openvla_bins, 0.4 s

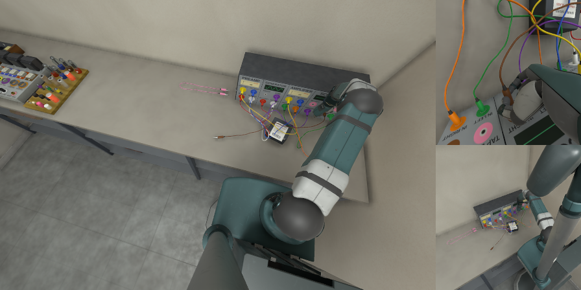R 626 -184 959, 71 4 70, -69 27 67, 3, tips 19 33 107, 18 58 108, 6 46 62. Base. Camera 1756, 0 -41 -91

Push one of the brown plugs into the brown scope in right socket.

129 124 129 126 128 128 0 128 128 128 128 128 128 128 128 128 128 128 128
